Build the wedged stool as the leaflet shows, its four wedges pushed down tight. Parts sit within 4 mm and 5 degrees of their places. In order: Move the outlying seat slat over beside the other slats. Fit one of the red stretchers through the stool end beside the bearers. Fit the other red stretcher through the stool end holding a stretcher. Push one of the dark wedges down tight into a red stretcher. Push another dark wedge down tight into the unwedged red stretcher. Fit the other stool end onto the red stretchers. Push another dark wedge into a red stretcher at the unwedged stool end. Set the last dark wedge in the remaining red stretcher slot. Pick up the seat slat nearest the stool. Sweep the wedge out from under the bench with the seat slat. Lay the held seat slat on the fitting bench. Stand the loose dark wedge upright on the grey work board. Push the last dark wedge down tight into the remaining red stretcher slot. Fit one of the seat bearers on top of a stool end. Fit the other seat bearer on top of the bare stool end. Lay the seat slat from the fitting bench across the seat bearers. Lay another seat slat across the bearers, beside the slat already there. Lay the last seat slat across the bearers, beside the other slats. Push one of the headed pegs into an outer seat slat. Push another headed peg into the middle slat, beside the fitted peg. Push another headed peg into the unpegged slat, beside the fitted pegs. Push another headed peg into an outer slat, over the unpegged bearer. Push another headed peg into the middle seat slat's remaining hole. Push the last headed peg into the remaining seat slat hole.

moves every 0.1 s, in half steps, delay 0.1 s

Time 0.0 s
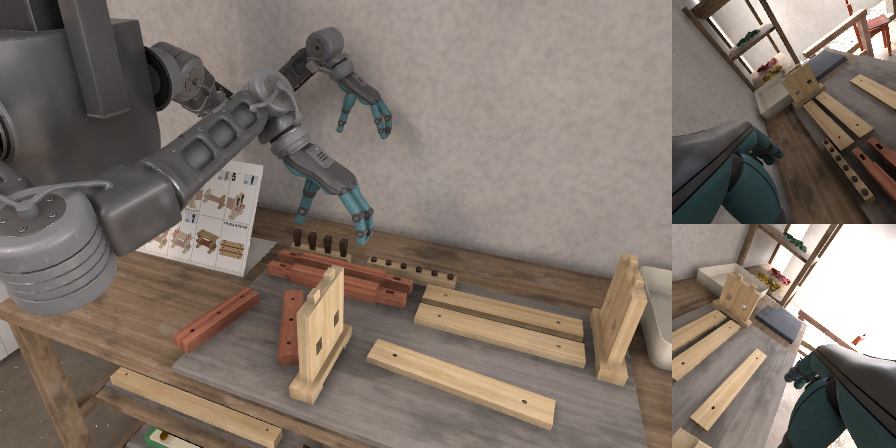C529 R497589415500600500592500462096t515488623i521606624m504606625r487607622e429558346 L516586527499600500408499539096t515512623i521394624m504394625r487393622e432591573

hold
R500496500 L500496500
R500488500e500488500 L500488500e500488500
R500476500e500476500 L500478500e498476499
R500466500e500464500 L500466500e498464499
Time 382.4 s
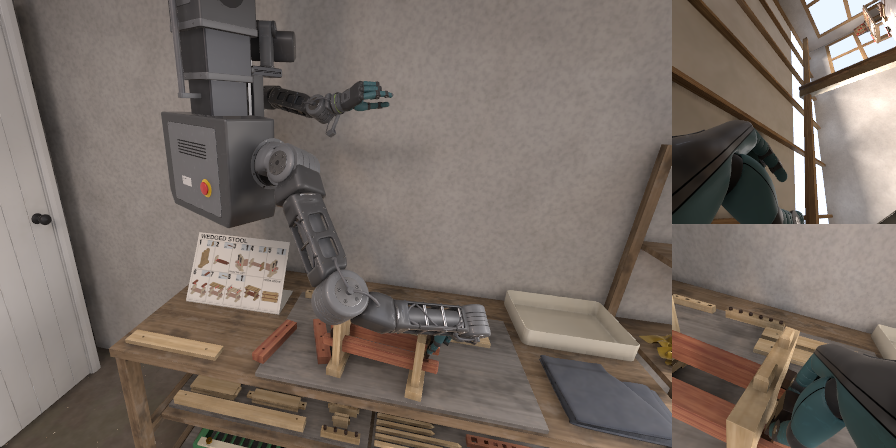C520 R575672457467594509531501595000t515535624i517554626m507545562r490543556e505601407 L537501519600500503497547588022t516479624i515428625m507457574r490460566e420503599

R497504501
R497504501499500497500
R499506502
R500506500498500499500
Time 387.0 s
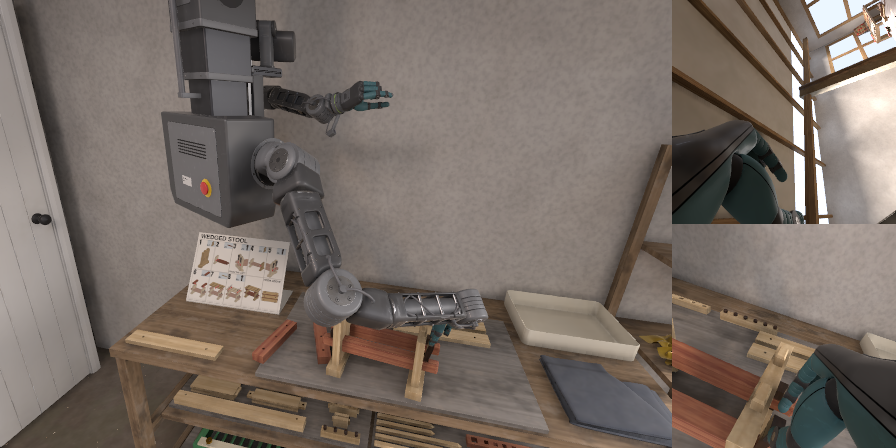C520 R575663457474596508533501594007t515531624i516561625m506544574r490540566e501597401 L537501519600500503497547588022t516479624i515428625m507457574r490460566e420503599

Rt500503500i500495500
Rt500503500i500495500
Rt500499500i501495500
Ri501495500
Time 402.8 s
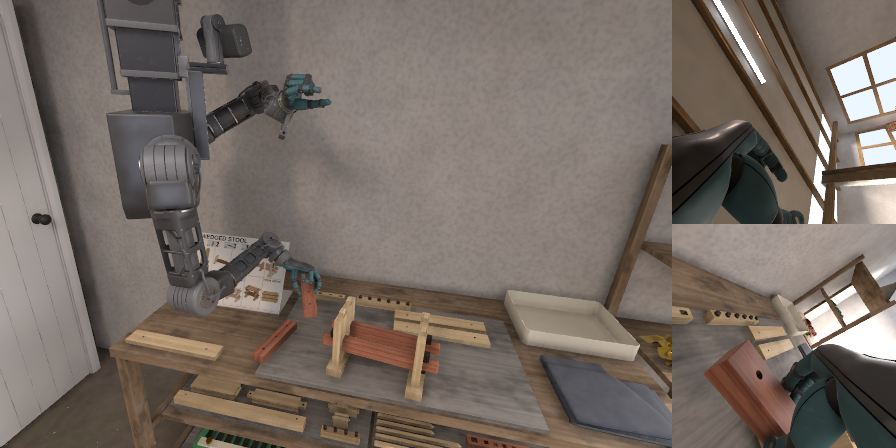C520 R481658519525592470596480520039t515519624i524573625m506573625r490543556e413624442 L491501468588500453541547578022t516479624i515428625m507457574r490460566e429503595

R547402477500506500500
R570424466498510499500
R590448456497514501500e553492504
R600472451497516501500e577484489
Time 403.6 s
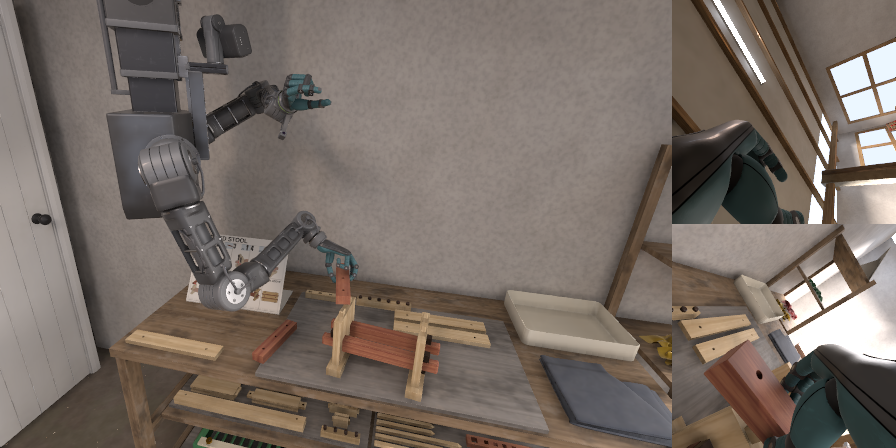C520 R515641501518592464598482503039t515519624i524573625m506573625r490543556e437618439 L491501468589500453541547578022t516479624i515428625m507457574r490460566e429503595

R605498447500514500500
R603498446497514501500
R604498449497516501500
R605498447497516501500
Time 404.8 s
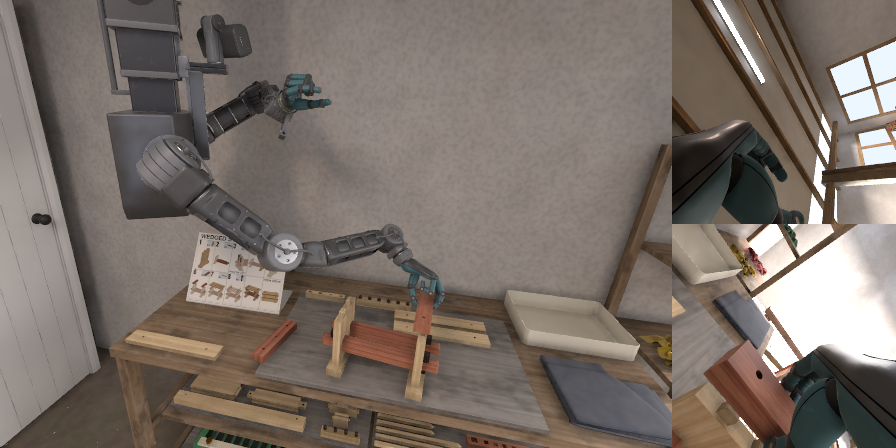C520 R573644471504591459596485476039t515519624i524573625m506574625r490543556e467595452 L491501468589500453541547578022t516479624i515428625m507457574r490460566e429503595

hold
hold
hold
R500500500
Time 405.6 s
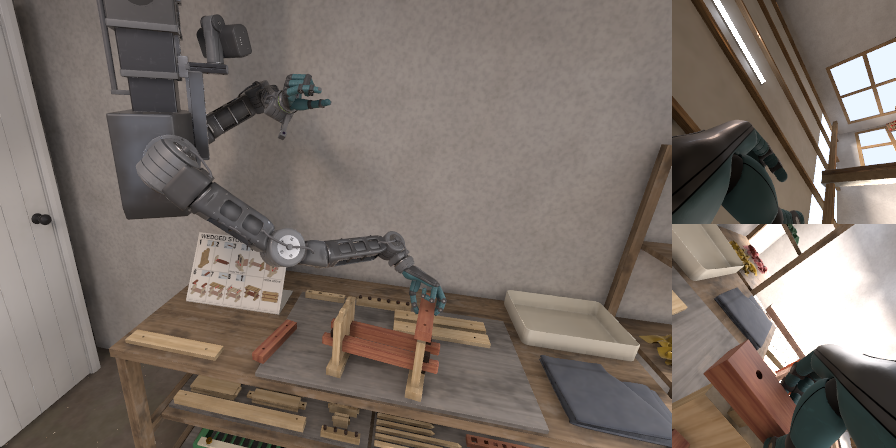C520 R574649472505591459595484475039t515519624i524573625m506573625r490543556e468594455 L491501468589500453541547578022t516479624i515428625m507457574r490460566e429503595

hold
hold
hold
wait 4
R500506500
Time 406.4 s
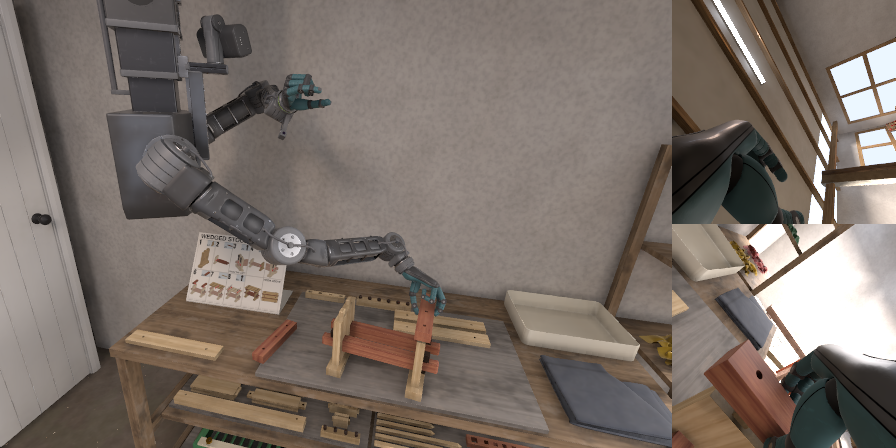C520 R574649473505591459595484475039t515519624i524573625m506573625r490543556e468594455 L491501468588500453541547578022t516479624i515428625m507457574r490460566e429503595

R500512500500502500500
R500514500
R502514501
R501516498
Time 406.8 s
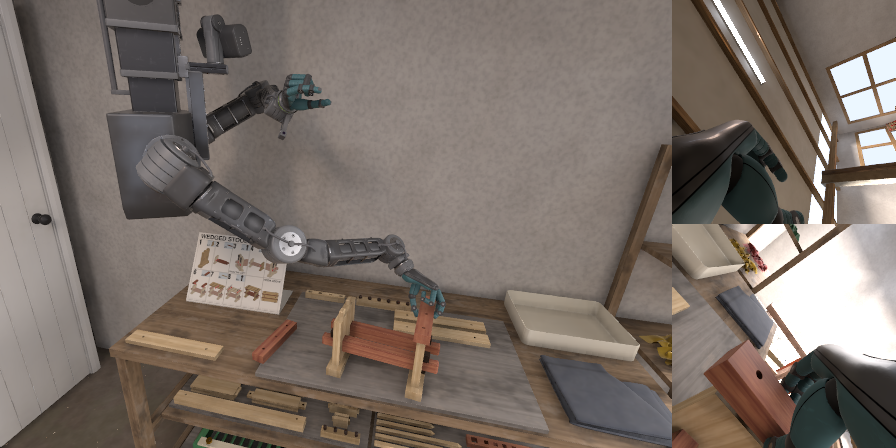C520 R574652473505591459595484474039t515519624i524573625m506573625r490543556e469593456 L491501468589500453541547578022t516479624i515428625m507457574r490460566e429503595

R500514500
R500514500
R500514500
hold
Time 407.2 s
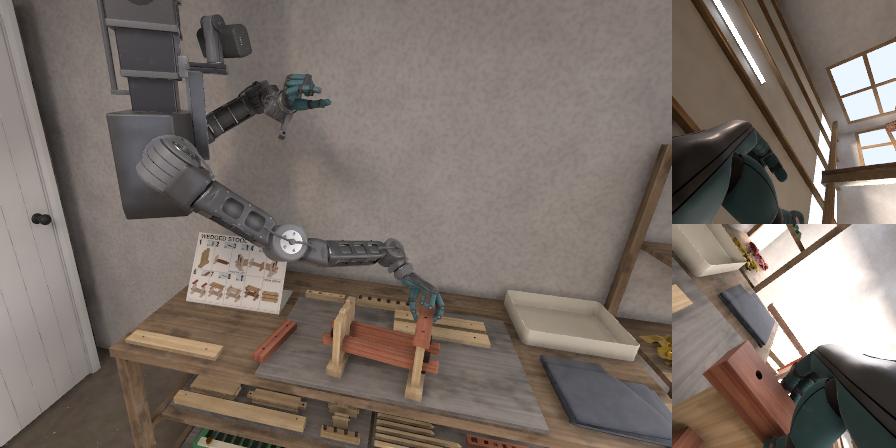C520 R573656473505591459595484474039t515519624i524573625m506573625r490543556e469592458 L491501468589500453541547578022t516479624i515428625m507457574r490460566e429503595

R500502500
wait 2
Rt501512498i499494499m500494498
Rt500499500i500499500m500499500
Rt500498500i500502500m500502500
Rt500496500i500505500m500504500
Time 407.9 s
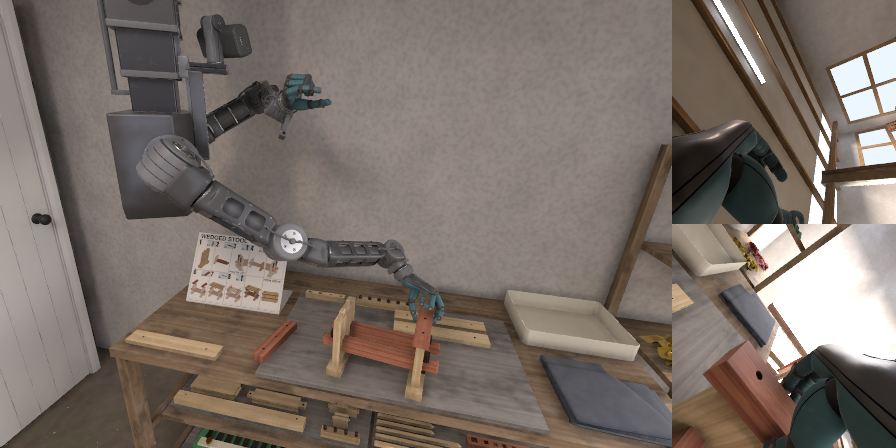C520 R574656473505591459595483474042t515517624i524574626m506574625r490543556e469592458 L491501468588500453541547578022t516479624i515428625m507457574r490460566e429503595

R500502500t500491500i500511500m500511500r500499502
Rr500498506
Rt500495500i500506500m500506500r500497507
Rr500498506
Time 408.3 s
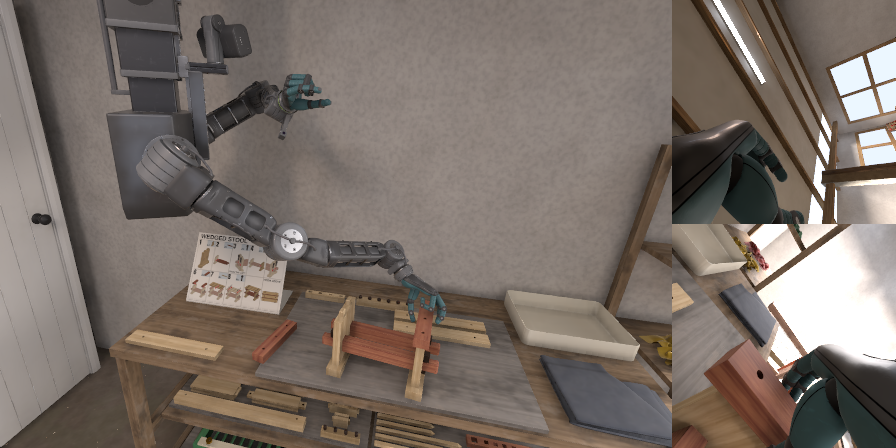C520 R574656473505591459595484474060t515509624i524584626m506584625r490541561e469592458 L491501468588500453541547578022t516479624i515428625m507457574r490460566e429503595

R500486500r500499504
R500462500501498498500r500500503
R482452503504500498500
R449460511507500500500e462552447
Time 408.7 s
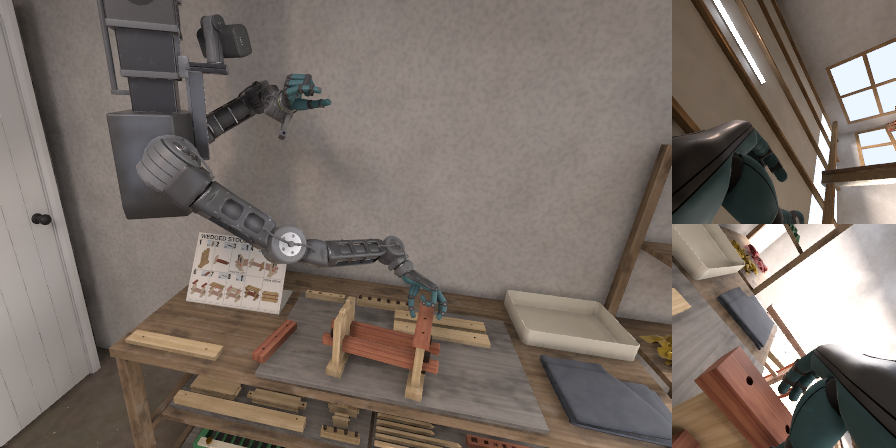C520 R573650473506592460595483474060t515509624i524584626m506584625r490540566e467595454 L491501468588500453541547578022t516479624i515428625m507457574r490460566e429503595

R417474517512500500500e446562443
R400488521514502499500e432564447
R392496523517502499500
R390502527517502499500
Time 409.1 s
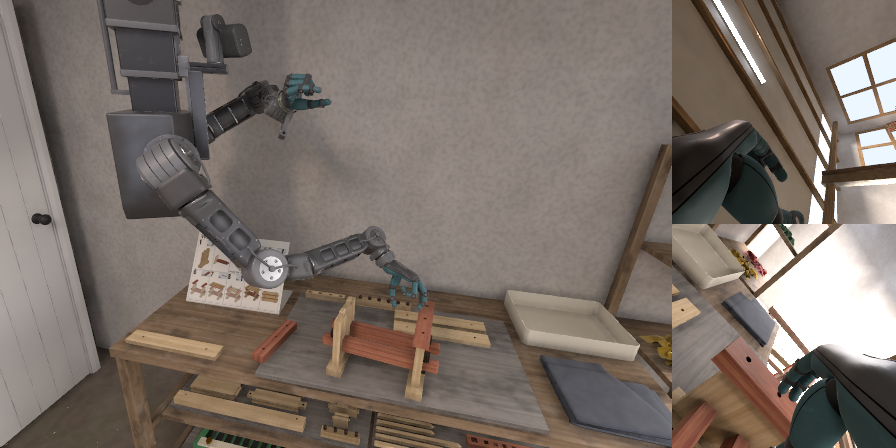C520 R553646478506595470595485472060t515509624i524584626m506584625r490540566e454608443 L491501468588500453541547578022t516479624i515428625m507457574r490460566e429503595

R389502524516502500500
R391502525516504500500
R389502524519504500500
R389502524519502500500
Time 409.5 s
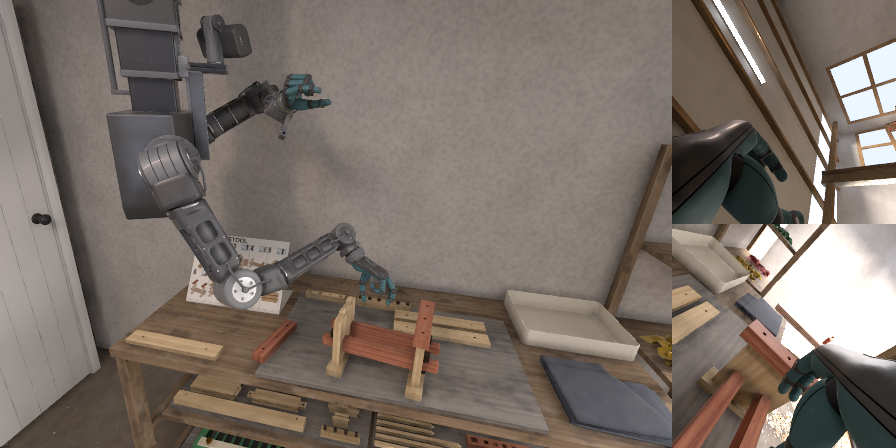C520 R527646483507598484594488468060t515509624i524584626m506584625r490540566e437617437 L491501468588500453541547578022t516479624i515428625m507457574r490460566e429503595

R389502524517502499500e424524475
R391500525517502499500e426518476
R391502525517502499500e422516478
R391508525517502499500e419512479
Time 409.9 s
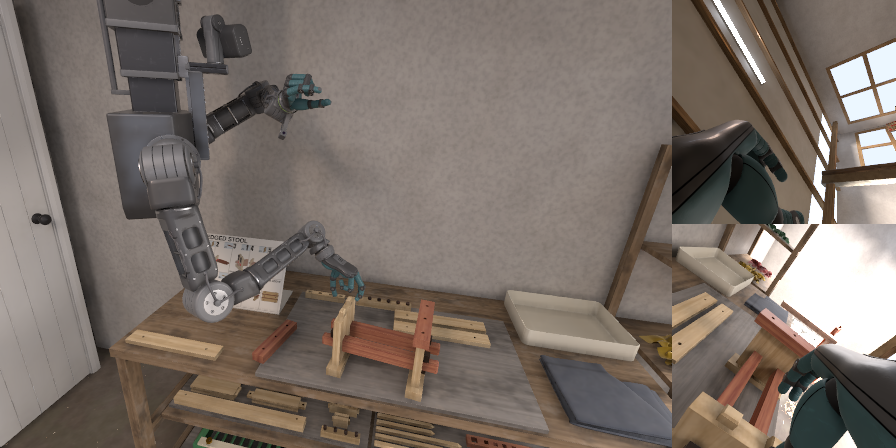C520 R507646488508600495594491466060t515509624i524584626m506584625r490540566e421622432 L491501468588500453541547578022t516479624i515428625m507457574r490460566e429503595

R393516526519502500500
R397528524519502500500
R399542523516502500500
R405556522514500499500
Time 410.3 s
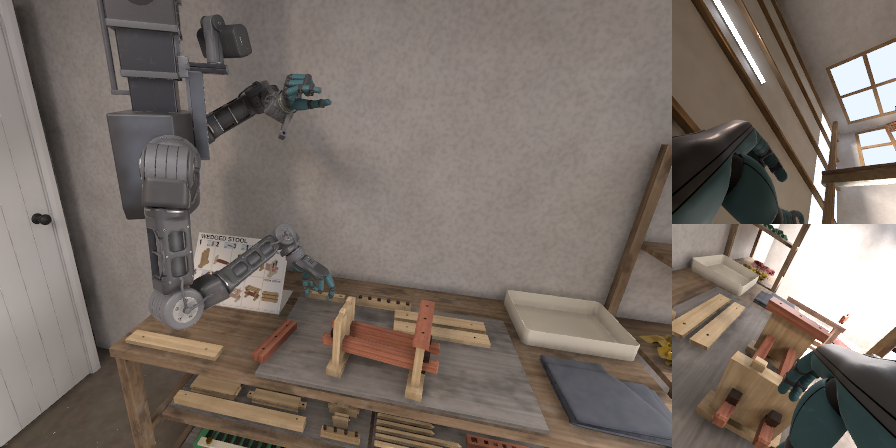C520 R485652494509599508593495464060t515509624i524584626m506584625r490540566e403622427 L491501468588500453541547578022t516479624i515428625m507457574r490460566e429503595

R413568520513500498500e436488470
R422580516510500499500e447486472
R431588514510502499500e453486481
R434590516512502500500e459488487
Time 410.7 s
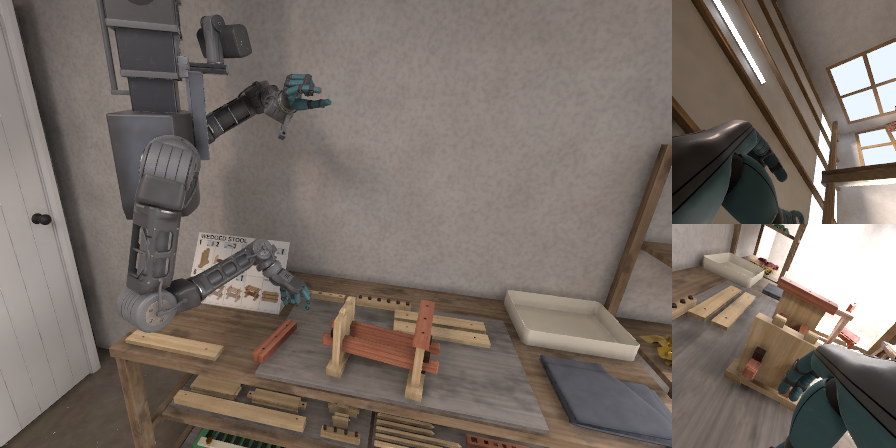C520 R469667498510598516593497463060t515509624i524584626m506584625r490540566e391620422 L491501468588500453541547578022t516479624i515428625m507457574r490460566e429503595

R436588513512500500500
R442580511510500499500
R452568510507500500500
R464552509504500500500
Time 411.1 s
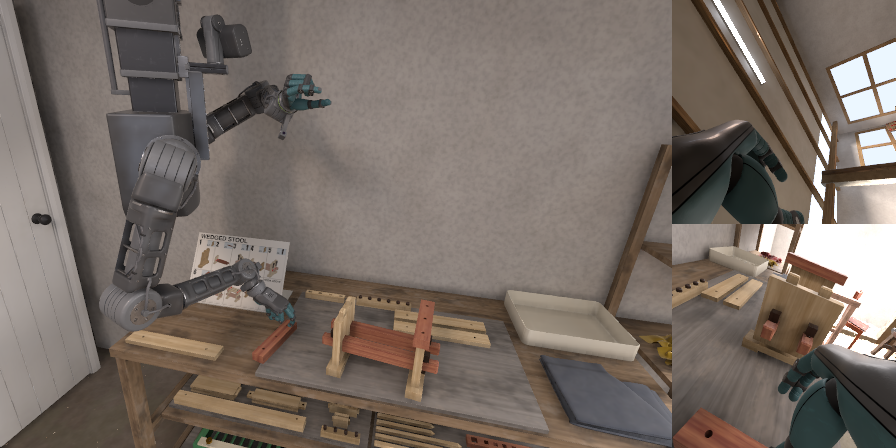C520 R456684500510597523593499462060t515509624i524584626m506584625r490540566e384618421 L491501468588500453541547578022t516479624i515428625m507457574r490460566e429503595

R478532505504500500500
R489514503
R497504501
hold
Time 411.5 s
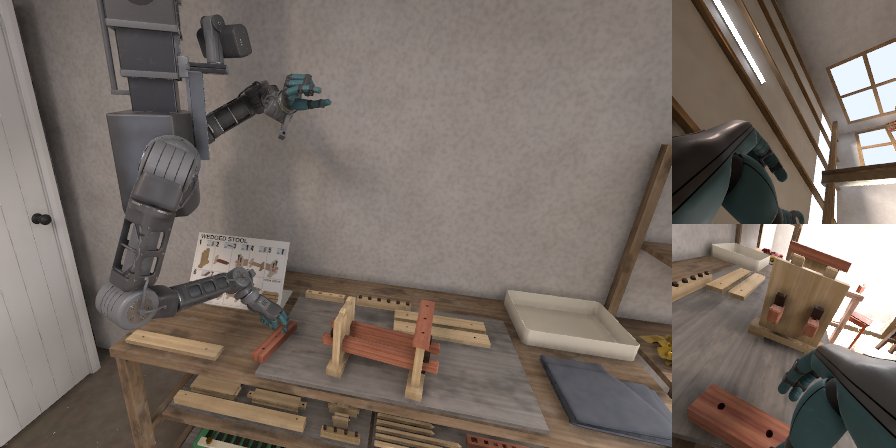C520 R453689501510596525593500462060t515509624i524584626m506584625r490540566e383618421 L491501468588500453541547578022t516479624i515428625m507457574r490460566e429503595

hold
R502518501500506500500
R501536503500510500500e508508521
R501542505500510500500e523510516
R502538504500506500500e533510508
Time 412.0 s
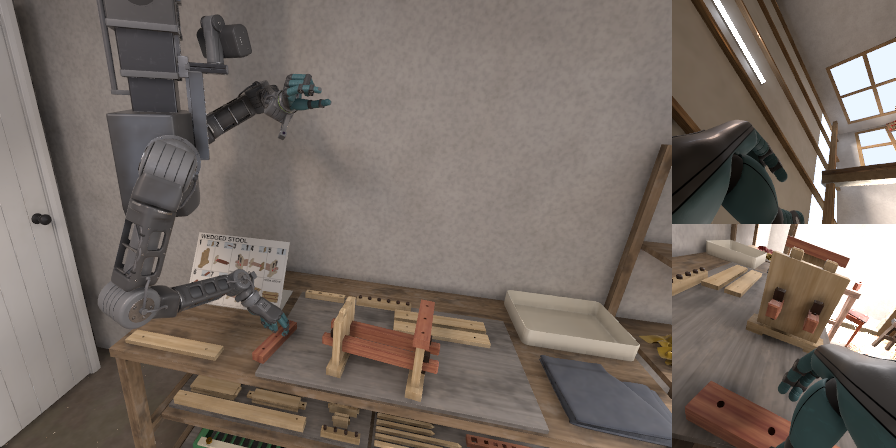C520 R453693502511596524591500458060t515509624i524584626m506584625r490540566e385619424 L491501468589500453541547578022t516479624i515428625m507457574r490460566e429503595

R503536499e525508506
R500532500e515506507
R498526499
R500518500500502500500
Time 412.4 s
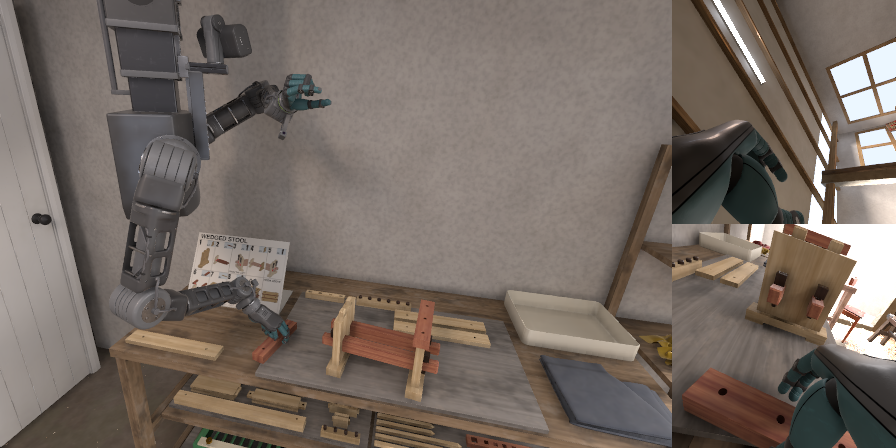C520 R454701502511596524590500457060t515509624i524584626m506584625r490540566e389620425 L491501468589500453541547578022t516479624i515428625m507457574r490460566e429503595

R500510500
hold
hold
Rt500505500i500496500m500495500
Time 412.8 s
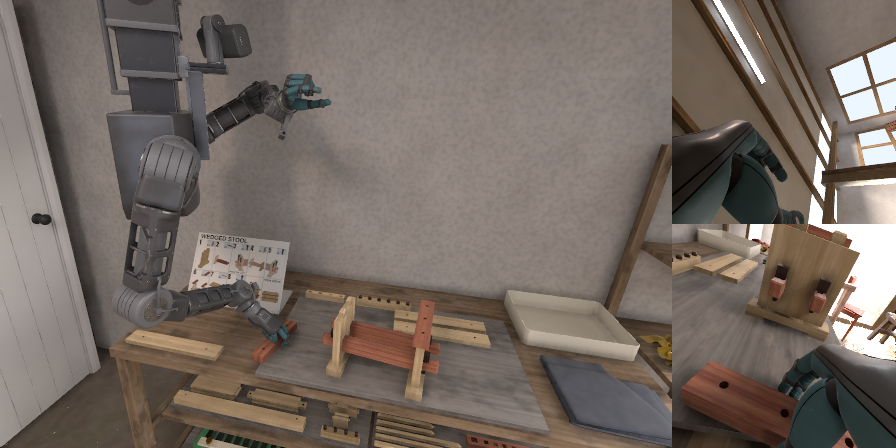C520 R454702502512596524590500456060t515509624i524584626m506584625r490540566e389620426 L491501468588500453541547578022t516479624i515428625m507457574r490460566e429503595

hold
Ri500495500m500495500
Rt500504500i500495500m500495500
Rt500504500i500495500m500495500
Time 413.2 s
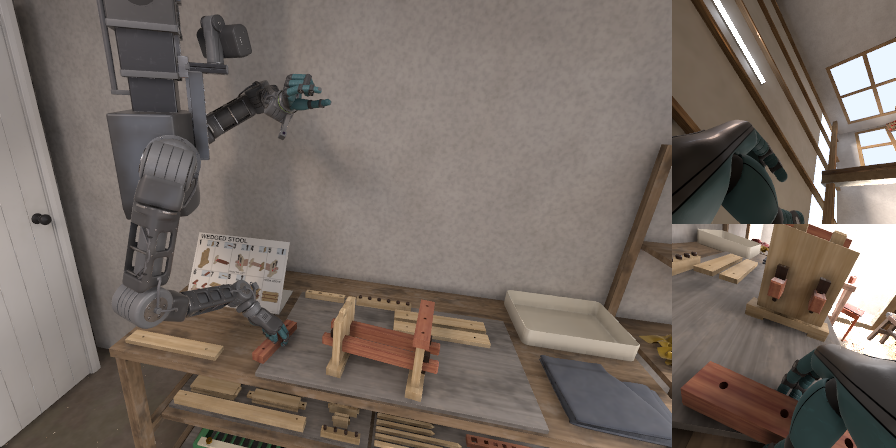C520 R454702502512596524590500456050t515514624i524579626m506578625r490540566e389620426 L491501468588500453541547578022t516479624i515428625m507457574r490460566e429503595

Rt500504500i500495500m500495500
Rt500504500i500495500m500495500
Rt500504500i500494500m500498500
Rt500499500i500497500m500501500
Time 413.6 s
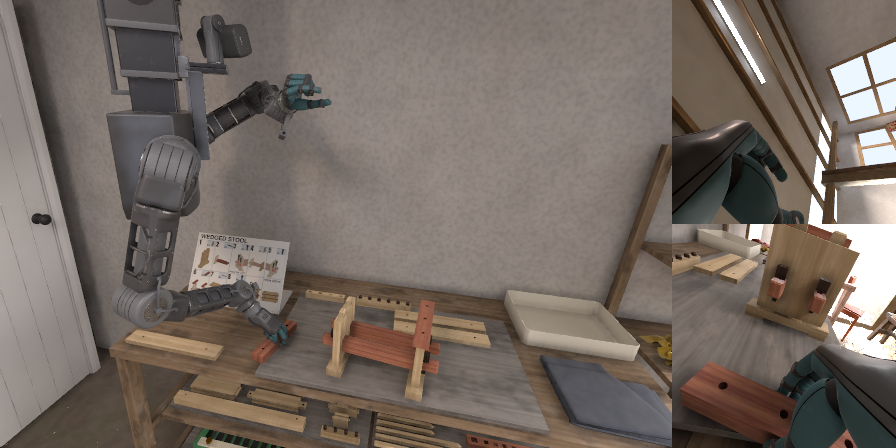C520 R454702502512596524590500456041t515517625i524573626m506574626r490540566e389620426 L491501468588500453541547578022t516479624i515428625m507457574r490460566e429503595

Rt500506499i500497499m500497499r500500499
Rt501513498i499495499m500493498r500500497
Rt501519496i499492498m500491497
Rr500500497
Rt501518496i499490498m500491497r500500497
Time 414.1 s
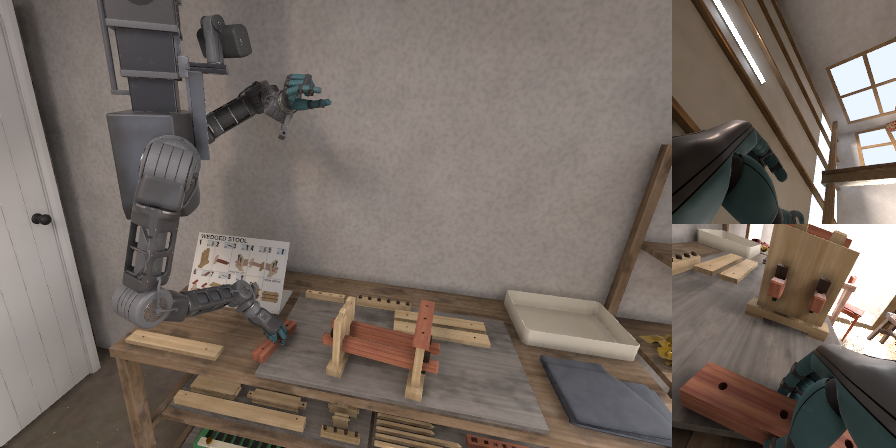C520 R454703502512596524590500456039t515519624i524573625m506573625r490540562e389620426 L491501468588500453541547578022t516479624i515428625m507457574r490460566e429503595

Rm500491498
Rr500500497
Ri499491498r500501497
hold
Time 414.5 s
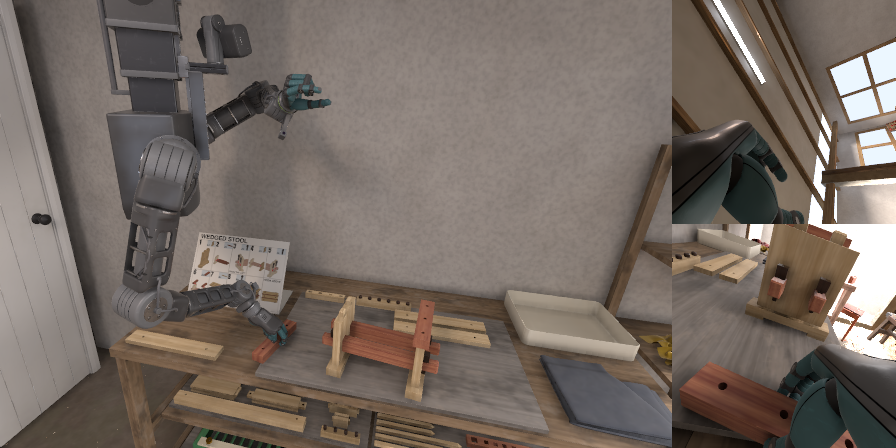C520 R454703502512596524590500456039t515519624i524573625m507573625r490541559e389620426 L491501468588500453541547578022t516479624i515428625m507457574r490460566e429503595

hold
Rr500501498
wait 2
R500498500t502518497r500501499
R500486500
R500470500
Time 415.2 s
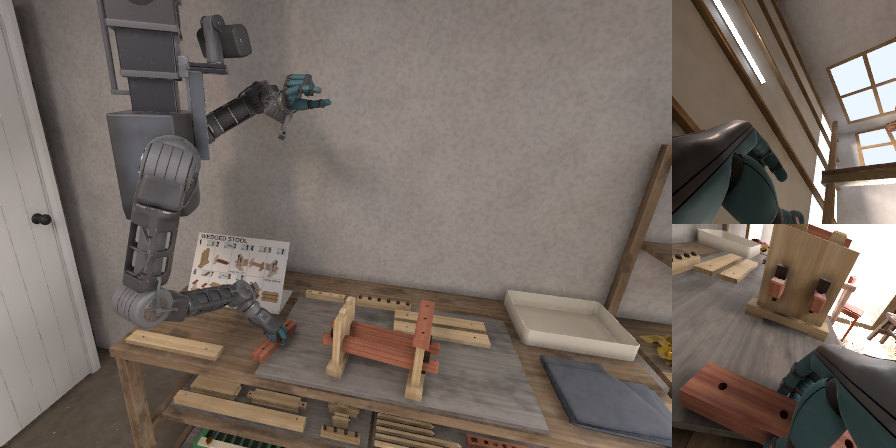C520 R454702502512596524590500456039t515519624i524572625m507573625r490543556e389620426 L491501468588500453541547578022t516479624i515428625m507457574r490460566e429503595

R500454500
R500444500
R502444501
R500452500e498496487
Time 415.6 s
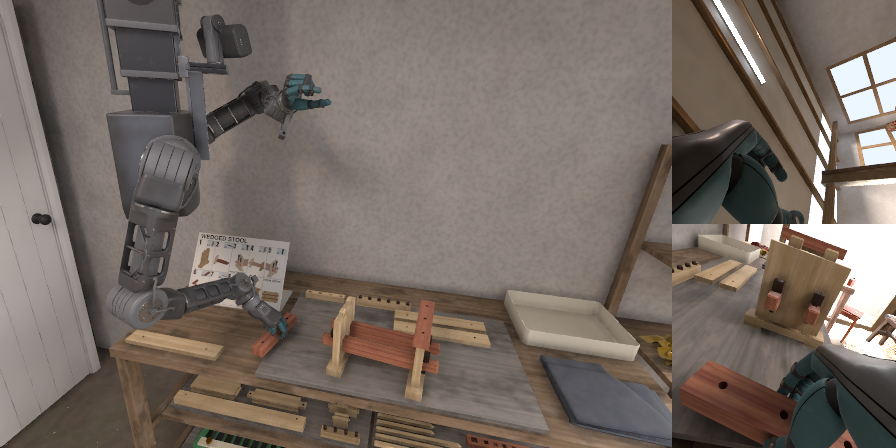C520 R454692502512596524590500456039t515519624i524572625m507573625r490543556e386619423 L491501468588500453541547578022t516479624i515428625m507457574r490460566e429503595

R500470500
hold
hold
hold
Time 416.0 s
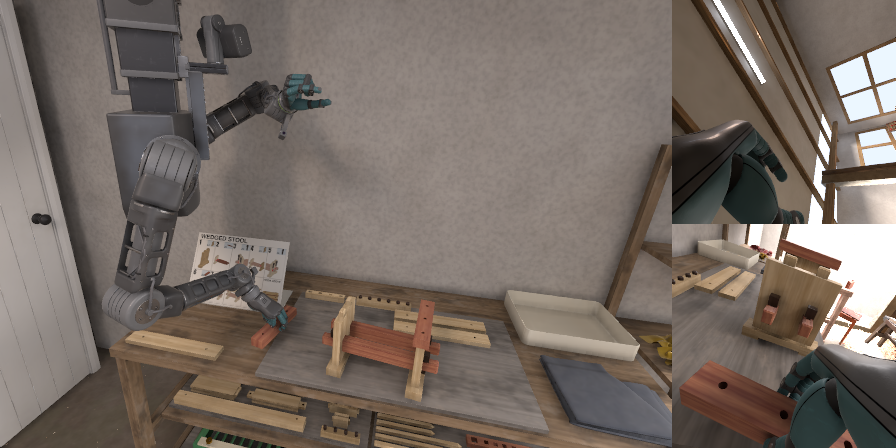C520 R454687502511597524590500456039t515519624i524572625m507573625r490543556e386619422 L491501468588500453541547578022t516479624i515428625m507457574r490460566e429503595

R513480498500498500500
R528458496
R543434491500498500500
R551422489499496502500
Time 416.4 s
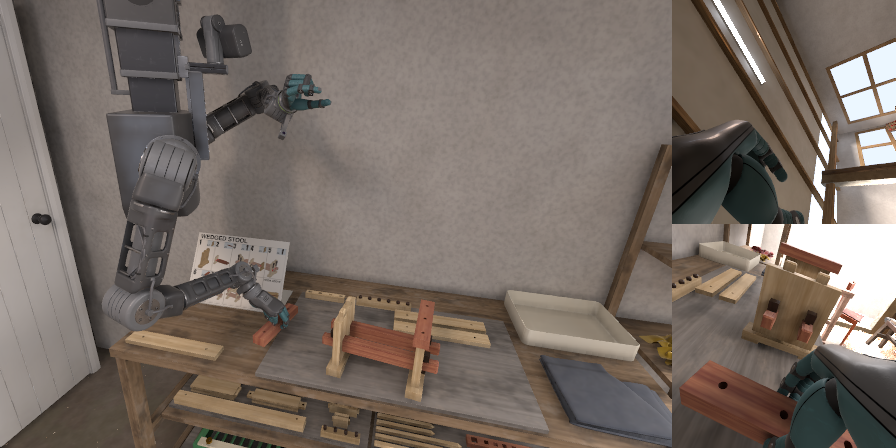C520 R457682501511597524590500457039t515519624i524572625m507573625r490543556e388619420 L491501468588500453541547578022t516479624i515428625m507457574r490460566e429503595

R557412488e530502490
R561408488498496499500e536504494
R561406488e539506498
R561408488500496500500
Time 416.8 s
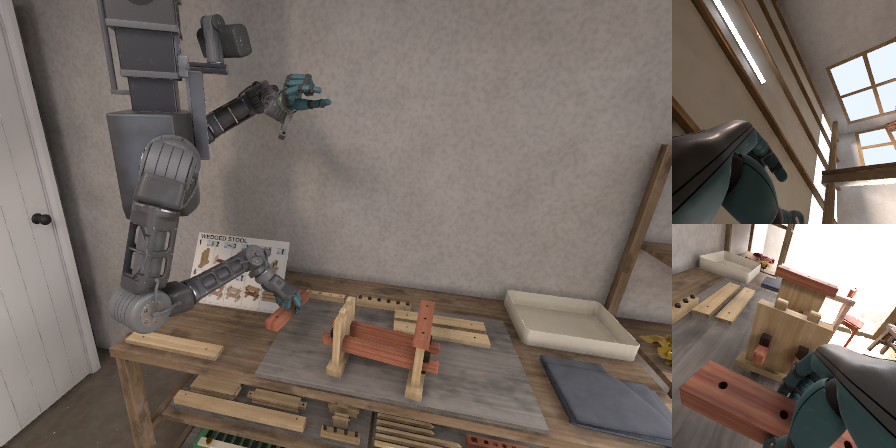C520 R471661498510597523591500459039t515519624i524572625m507573625r490543556e394619419 L491501468588500453541547578022t516479624i515428625m507457574r490460566e429503595

R569412486500496500500
R578420484500496500500
R587434480499496502500
R595448478499494502500e575502508
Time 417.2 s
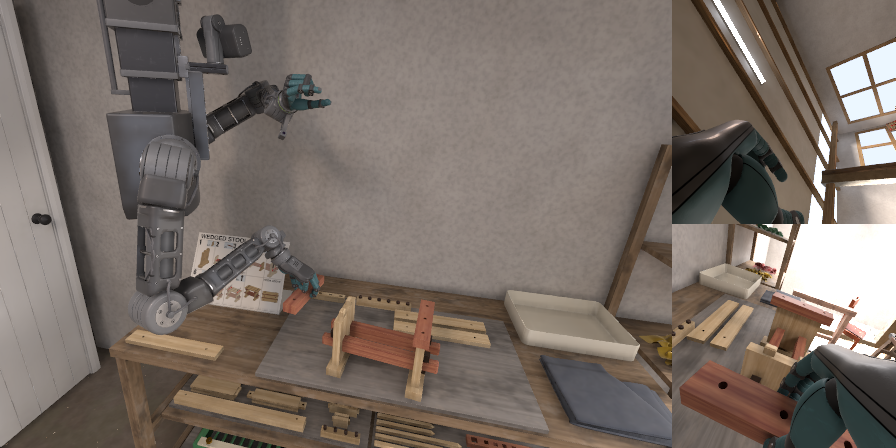C520 R484646496509597524592500462039t515519624i524572625m507573625r490543556e406621422 L491501468589500453541547578022t516479624i515428625m507457574r490460566e429503595

R603468476498494499500e575496504
R604486475498494499500e569494502
R596504477498494499500e557492502
R580514481e547492500
